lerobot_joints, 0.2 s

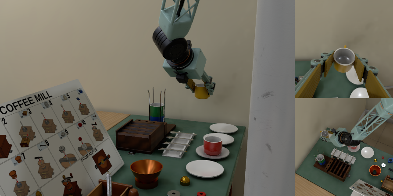R joints -22 48 96 -100 37 135, 1044 184 177, 73 -35 -59, -43 -90 0, 59. Torso joints 162. Base. Camera -204 278 454, 96 9 -25, 9 -100 -1
{"j1.pos": -21.5, "j2.pos": 48.1, "j3.pos": 96.2, "j4.pos": -100.1, "j5.pos": 37.1, "j6.pos": 135.0, "grip.pos": 33, "t1.pos": 162.0, "forward.pos": 0.0, "left.pos": 0.0, "turn_left.pos": 0.0}

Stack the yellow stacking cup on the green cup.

{"j1.pos": -23.7, "j2.pos": 46.4, "j3.pos": 94.6, "j4.pos": -96.0, "j5.pos": 36.3, "j6.pos": 129.8, "grip.pos": 29, "t1.pos": 162.1, "forward.pos": 0.0, "left.pos": 0.0, "turn_left.pos": 0.0}
